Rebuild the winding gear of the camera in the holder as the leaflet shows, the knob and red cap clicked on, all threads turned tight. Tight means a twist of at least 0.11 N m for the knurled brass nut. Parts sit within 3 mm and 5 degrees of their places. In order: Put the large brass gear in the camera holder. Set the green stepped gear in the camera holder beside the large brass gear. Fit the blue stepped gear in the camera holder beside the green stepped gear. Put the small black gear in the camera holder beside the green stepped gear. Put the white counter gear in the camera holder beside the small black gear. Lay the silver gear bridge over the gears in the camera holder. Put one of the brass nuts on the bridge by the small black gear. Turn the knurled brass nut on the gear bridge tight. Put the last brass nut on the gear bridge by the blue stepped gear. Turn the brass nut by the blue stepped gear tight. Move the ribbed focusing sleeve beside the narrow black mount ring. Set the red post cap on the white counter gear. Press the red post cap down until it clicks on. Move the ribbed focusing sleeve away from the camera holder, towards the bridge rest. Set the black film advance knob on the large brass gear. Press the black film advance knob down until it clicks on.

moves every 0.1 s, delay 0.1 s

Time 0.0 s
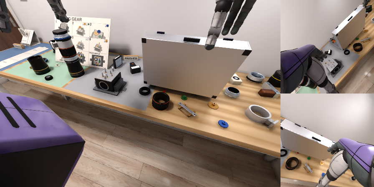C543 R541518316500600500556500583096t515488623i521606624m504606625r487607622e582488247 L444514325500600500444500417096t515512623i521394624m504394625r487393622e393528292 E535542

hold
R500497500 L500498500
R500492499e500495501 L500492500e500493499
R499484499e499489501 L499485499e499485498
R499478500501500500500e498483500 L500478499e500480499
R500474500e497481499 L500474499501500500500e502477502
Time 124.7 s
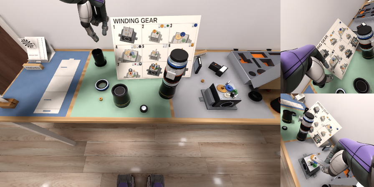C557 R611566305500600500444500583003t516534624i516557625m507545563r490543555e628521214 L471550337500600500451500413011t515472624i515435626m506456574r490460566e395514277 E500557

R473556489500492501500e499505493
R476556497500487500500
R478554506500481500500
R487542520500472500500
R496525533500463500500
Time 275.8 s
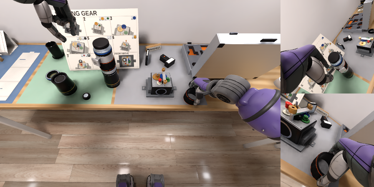C557 R567622329500600500499500600049t515502625i515589626m507543574r490540566e616567247 L447550336500600500451500413011t515472624i515435626m506456574r490460566e384519262 E500557

Rt500499500i500496500
Rt500499500i499500500
Rt500504500i500496500r500500499
Rt500510500i500491500m500500497r500500497
Rt500513500i501488500
Rt500511500m500500497r500500497
R500500500t500512500i501487500m500500497r500500497
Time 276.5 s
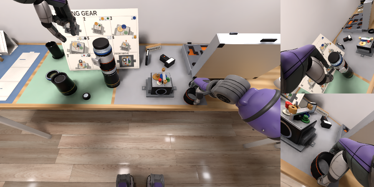C557 R567622329500600500499500600046t515504624i515587625m507543571r490540563e616567247 L447550336500600500451500413011t515472624i515435626m506456574r490460566e384519262 E500557

Rm500500497
Rm500500497r500500497
R501499500m500500497
R504492500500500499500m500500497r500501497
R509485502
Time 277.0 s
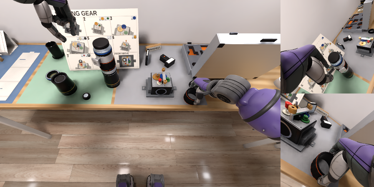C557 R568620329501600500499500600046t515504624i515587626m507544566r490541558e617566246 L447550336500600500451500413011t515472624i515435626m506456574r490460566e384519262 E500557

R520487504t501512500m500500497r500501498
R530494506
R535499506
R535499507m500501499r500501499
R536499506
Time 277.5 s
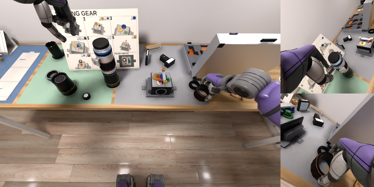C557 R585618332500600500499500600047t515504624i515587626m507544563r490542556e622557244 L447550336500600500451500413011t515472624i515435626m506456574r490460566e384519262 E500557

R535500506
R534502506
R529504505
R518509503
R507512501
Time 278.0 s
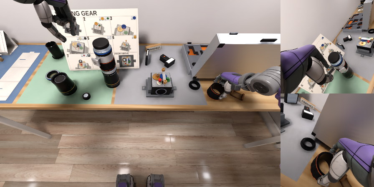C557 R599621335500600500499500600047t515504624i515587626m507545563r490543556e624552242 L447550336500600500451500413011t515472624i515435626m506456574r490460566e384519262 E500557

R501509500
hold
hold
Rt501509500i500491500 L491503494500499500500t500503500i500497500
Rt500503500i500497500 L483509488500498500500t500509500i500492500
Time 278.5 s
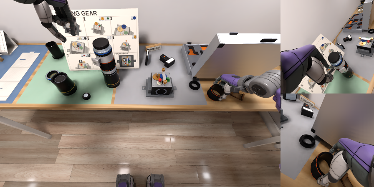C557 R599622335500600500499500600047t516503624i515587625m507545563r490543556e624553242 L444551334500600500452500412014t515473624i515433626m506456574r490460566e383519260 E500557

Rt500499500i500501500 L483527487500497500500t500512500i500488500
R500498500t500499500i500501500 L488545489499496500500
R500488501t500498500i500502500 L491553491499496500500
R498478499500499501500t500498500i500502500 L493556491500496500500
R490475490500491501500t500495500i500507500m500500502r500499502 L494555491501497500500
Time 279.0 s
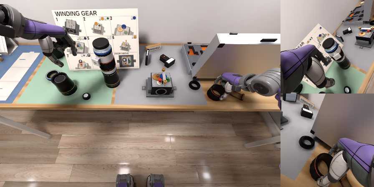C557 R598616334500600500497500600052t515500624i515590625m507545563r490543556e625550242 L439577328500600500458500409030t515484624i515422626m506456574r490460566e380526250 E500557

R480479479499482500500t500494500i500508500m500499506r500499505 L494555491500497500500
R471487470499475500500t500497500r500498506 L494553491500496500500
R467494466500472500500m500500506r500499506 L494555491500496500500
R470497470500475501500m500500506r500499505 L495554492500497500500e501509502
R479498478500481501500 L495549493500497500500e502508505
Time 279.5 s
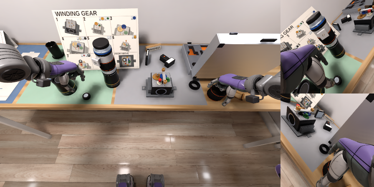C557 R584610319500600500455500589059t515496624i515598625m507544572r490540565e629534238 L436606324500600500464500407030t515484624i515422626m506456574r490460566e379533248 E500557

R489499488r500500502 L496540494501497500500
R496500496499497500500m500500501 L497530495500498500500
L498517497500499500500
hold
hold
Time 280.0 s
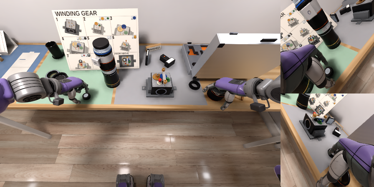C557 R582610317500600500449501586059t515496624i515597625m507543574r490540566e629532238 L435617322500600500466500406030t515484624i515422626m506456574r490460566e380536249 E500557

hold
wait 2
L500500501
L499499501
L499499501
hold
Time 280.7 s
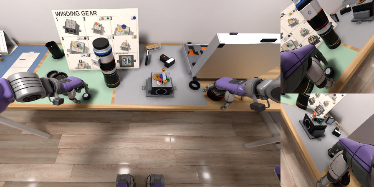C557 R582610317500600500450501586059t515496624i515597625m507543574r490540566e629533238 L434616322500600500466500406030t515484624i515422626m506456574r490460566e380536249 E500557

hold
L498507508
L496513515
L496515516
L497515513
L498514507
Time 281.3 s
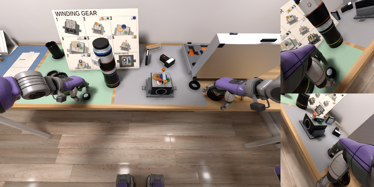C557 R582610317500600500450501586059t515496624i515597625m507543574r490540566e629533238 L433622328500600500466500406030t515484624i515422626m506456574r490460566e382538255 E500557

L499513502
L500507500
hold
hold
hold
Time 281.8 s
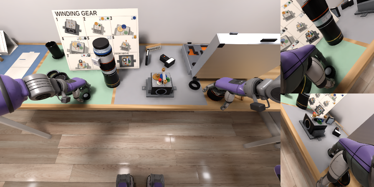C557 R582610317500600500450501586059t515496624i515597625m507543574r490540566e629533238 L432626329500600500466500406030t515484624i515422626m506456574r490460566e383540256 E500557

Lt500495500i500505500
hold
Lt500495500i500506500
Lt500496500i500506500
Lt500497500i500506500
Lt500497500i500501500
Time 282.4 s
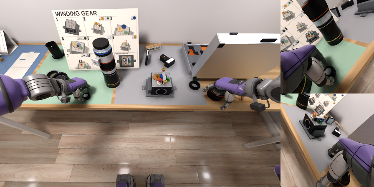C557 R582610317500600500450501586059t515496624i515597625m507543574r490540566e629533238 L432626329500600500466500406021t515479624i515429626m506456574r490460566e383540256 E500557

Li500504499
Lt501493499i501508498m500500497r500500497
hold
Lt501492499i501508499m500500497r500500497
Lt500492499m500500497r500500497
Lm500500497
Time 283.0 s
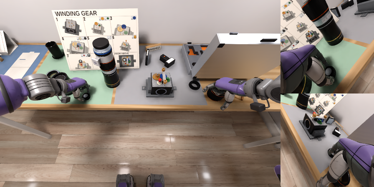C557 R582610317500600500450501586059t515496624i515597625m507543574r490540566e629533238 L432626329500600500466500406020t515478624i515430626m506456571r490460562e383540256 E500557

Lm500500497r500500497
L500492500
L500478500m500500497r500499498
L502461501501499500500
L505448501
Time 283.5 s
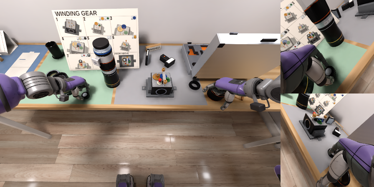C557 R582610317500600500450501586059t515496624i515597625m507543574r490540566e629532238 L433617329500600501467501406020t515478625i515430626m506456566r490459558e381537253 E500557

L507441501m500499499r500499499
L507438502499499500500e496481493
L507437502e498482497
L508437502e499486499
L508437501500499500500e501486503
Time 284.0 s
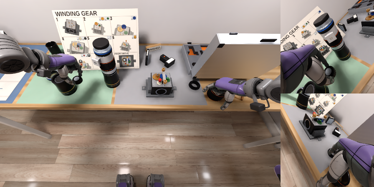C557 R582610317500600500450501586059t515496624i515597625m507543574r490540566e629533238 L436587330500600500468500405020t515478625i515430626m506455565r490458557e380528250 E500557

L509436502
L512439503
L517440504499499500500
L526447505
L538455508500499500500e519476536
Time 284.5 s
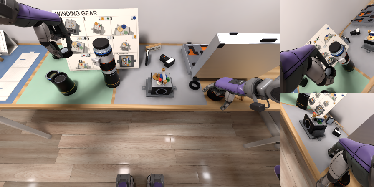C557 R582610317500600500449501586059t515496624i515597625m507543574r490540566e629533238 L443553331500600500470500405020t515478625i515430626m506455565r490458557e383519259 E500557

L548475510
L556497511500499500500
L558516512
L555528511500499500500e534498539
L552534510
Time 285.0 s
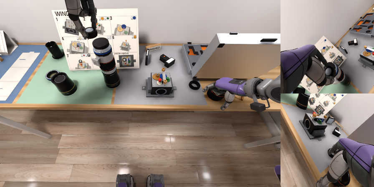C557 R582610317500600500450501586059t515496624i515597625m507543574r490540566e629532238 L474551338499600500472499404020t515478625i515430626m506455565r490458557e399512282 E500557

L549538509501499500500
L548542509
L546542509501499499500
L545542509e540519524
L545543509500499500500e542520521
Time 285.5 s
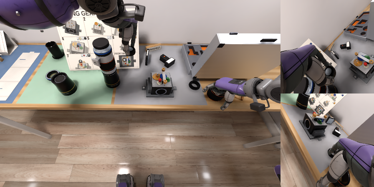C557 R582610317500600500450501586059t515496624i515597625m507543574r490540566e629533238 L498570342499600500473500404020t515478625i515430626m506455565r490458557e420521299 E500557

L544543509e544523518
L544543509501499499500t502493498e544525514
L537540507501499499500e538524509
L526534505e528521505
L514524503e516514502
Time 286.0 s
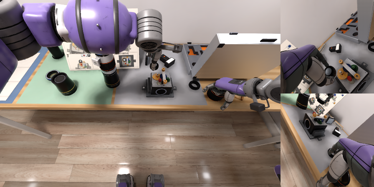C557 R582610317500600499450501586059t515496624i515597625m507543574r490540566e629533238 L521594347500600500475500403020t516478624i515430626m506455565r490458557e442533306 E500557

L504510502e505506500
hold
hold
hold
Lt499493499
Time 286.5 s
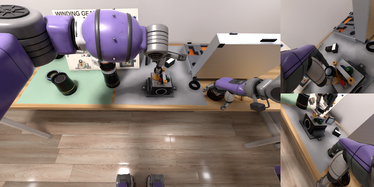C557 R582610317500600500450501586059t515496624i515597625m507543574r490540566e629533238 L522597348500600500475500403020t516478624i515430626m506455565r490458557e443534306 E500557

L500501500
L500506500
L500512499
L500513499
L500509500
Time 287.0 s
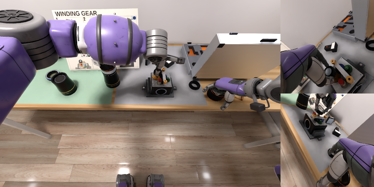C557 R582610317500600500450501586059t515496624i515597625m507543574r490540566e629533238 L522600347500600500475500403020t515478624i515431626m506455565r490458557e444537305 E500557

L500505500
hold
hold
hold
Lt501494499i500506498
Lt500498500i500502500
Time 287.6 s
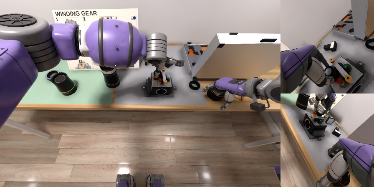C557 R582610317500600500450501586059t515496624i515597625m507543574r490540566e629533238 L522602348500600500475500403020t515478624i515431626m506455565r490458557e444538305 E500557

Lt500501500i500499500
Lt500501500i501499500
Lt500502500i501498500
Lt500503500i500498500
Lt500506500i500493500m500500501r500500501
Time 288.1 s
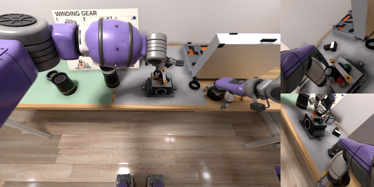C557 R582610317500600500450501586059t515496624i515597625m507543574r490540566e629533238 L522602348500600500475500403024t515480624i516428626m506455565r490458557e444538305 E500557

Lt500504500m500501505r500501505
Lt500501500i500496500m500501507r500501505
Lm500501507r500501505
Lr500501504
Lm500500502
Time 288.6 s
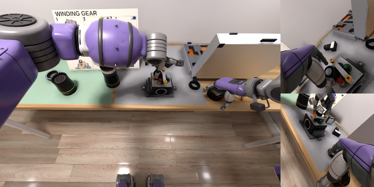C557 R582610317500600500450501586059t515496624i515597625m507543574r490540566e629533238 L522602348500600500475500403030t515483624i516422626m506456572r490459563e444538305 E500557

L500499499m500500501r500500502
L499493498i499501499
L499487496
L497490490
L495497484
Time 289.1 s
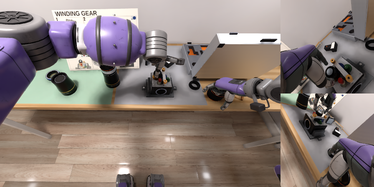C557 R582610317500600500450500586059t515496624i515597625m507543574r490540566e629533238 L522598346500600500475500403029t515483624i515423625m506457574r490460566e442536305 E500557

L495501484e494498499
L497504487
L498506493
L499508496
L499508498
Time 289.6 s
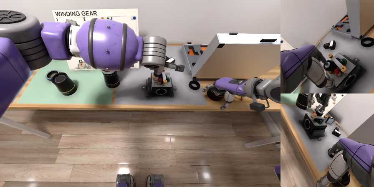C557 R582611317500600500450501586059t515496624i515597625m507543574r490540566e629533238 L520600340500600501475501403029t515483624i515423625m506457574r490459566e440537305 E500557

L499511498i501500501
L499514498498500501500i501500501
L498516497
L498516497
L498515498i501500501
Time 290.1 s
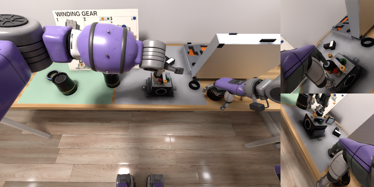C557 R582611317500600500450500586059t515496624i515597625m507543574r490540566e629533238 L521601340501600503475504403029t515483624i515422625m506457574r490459566e440538305 E500557

L498509499
L499503501
L500497503i501501501
L501493506
L503494512e506492502
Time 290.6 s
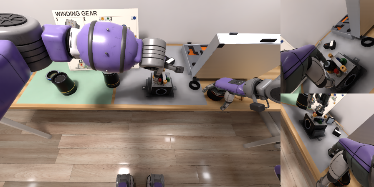C557 R582610317500600500450501586059t515496624i515597625m507543574r490540566e629533238 L520599341500600500475500403029t515483624i516423626m506457574r490459566e440537305 E500557

L505498516i499500500
L505502515
L503506511
L501510506
L500511502
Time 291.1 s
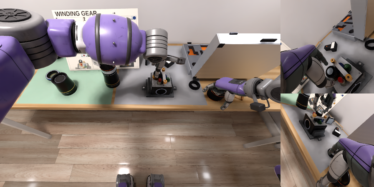C557 R582610317500600500449500586059t515496624i515597625m507543574r490540566e629533238 L522600347500600500475500403029t515483624i515423626m506457574r490459566e443537305 E500557

L500507500
hold
hold
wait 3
L501501499
hold
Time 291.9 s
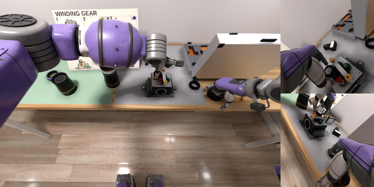C557 R582610317500600500450501586059t515496624i515597625m507543574r490540566e629533238 L522602347500600500475500403029t515483624i515423626m506457574r490459566e444538305 E500557

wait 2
Lt500495500i500507499
hold
Li500506500
Lt500496500i501500500
Li500499500
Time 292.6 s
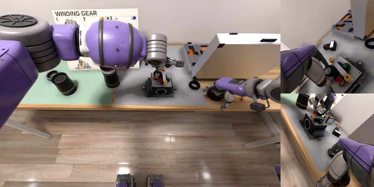C557 R582610317500600500450501586059t515496624i515597625m507543574r490540566e629533238 L522602347500600500475500403022t515479624i515428626m506457574r490459566e444538305 E500557

Lt500496500
Lt500496500
Lt500499500i500502500
Lt500498499i500504499m500500499r500500499
Lm500500497r500500497
Lt500496499i500504499
Lm500500497r500500497
Li501503500
hold
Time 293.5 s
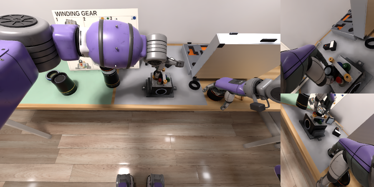C557 R582610317500600500450500586059t515496624i515597625m507543574r490540566e629533238 L522602347500600500475500403019t515476624i515427625m506456570r490459562e444538305 E500557

hold
L500499500
L500497500
L500496500
hold
L500498500
hold
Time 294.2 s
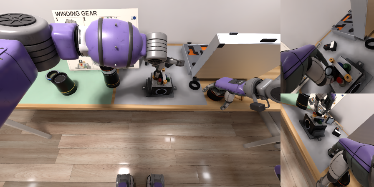C557 R582610317500600500450501586059t515496624i515597625m507543574r490540566e629533238 L522601347500600500475500403019t515475624i515427625m506456570r490459562e444537305 E500557

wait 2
Lt500499500i500502500
Lt500501500i500501500
Li500499500
Lt500502500i500498500
Lt500502500i500497500
Lt500503500i500497500
Lt500506500i500497500m500500502r500500502
Lm500500503r500500503
Lm500500503r500500503
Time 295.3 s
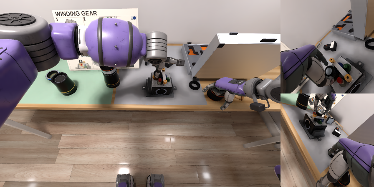C557 R582610317500600500450501586059t515496624i515597625m507543574r490540566e629533238 L522601347500600500475500403026t515481624i515423625m506457571r490460563e444537305 E500557

Lt500502500m500500502r500500502
Lm500500502
L500499500r500500501
L497492500
L493481499500501500500
L483471497500503500500e479480498
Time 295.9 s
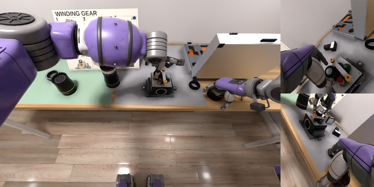C557 R582610317500600500449500586059t515496624i515597625m507543574r490540566e629533238 L521597347500600500474500403029t515483624i515423625m506457574r490460566e442535305 E500557

L470466494500504500500e465476494
L462464492500505500500e456477489
L459464492500506500500e455478485
L459462492500506500500e455478481
L458462491499506500500e458480478
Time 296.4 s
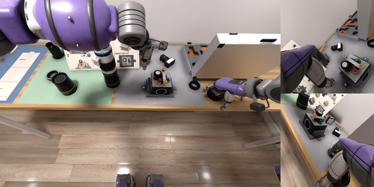C557 R582610317500600500449500586059t515496624i515597625m507543574r490540566e629533238 L502578343500600501465501406029t515483624i515423625m506457574r490460566e420523299 E500557

L459462491499506500500e460481475
L459463492499506500500
L460463493499506500500
L461465493500506500500
L465468493500506501500
